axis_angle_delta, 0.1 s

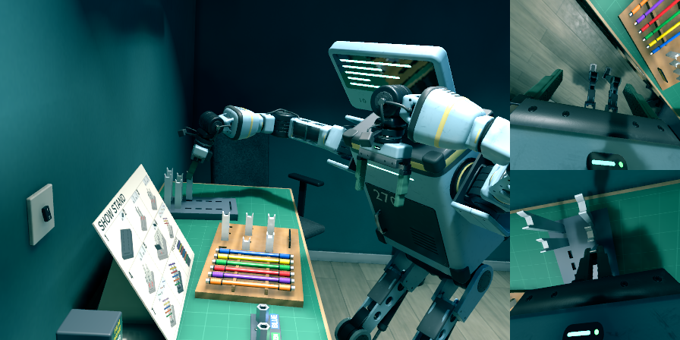R 515 -613 121, 31 -16 -94, -45 -90 0, 9. L 398 169 289, 0 0 -100, 0 -100 0, 110. Base. Camera 1175 856 601, -52 -81 -27, -85 52 6

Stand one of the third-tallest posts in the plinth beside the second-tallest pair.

right position: -0.1 0.1 -0.6; rotation: -0.25 -0.78 0.58 0.7; gripper: 0.0
base: 0.0 0.0 0.0
